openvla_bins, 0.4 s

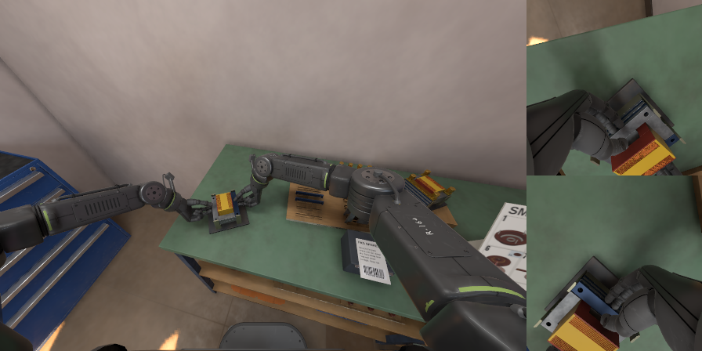R -93 95 664, -85 50 17, 45 52 72, 14, tips 12 26 104, 19 53 105, 6 53 106, -9 33 55, -19 34 49. L -198 115 644, 92 2 39, 28 -72 -63, 14, tips 13 -27 104, 19 -53 105, 5 -53 105, -9 -34 55, -18 -33 50. Base. Head 0 46. Camera 1463, 0 -69 -72

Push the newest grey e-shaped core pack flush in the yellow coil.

133 126 128 128 128 128 45 128 128 128 128 128 128 127 128 128 128 128 128 128 128 128 123 128 126 128 128 128 42 128 128 128 128 128 128 128 129 128 128 128 128 128 128 128 128 128 128 128 128
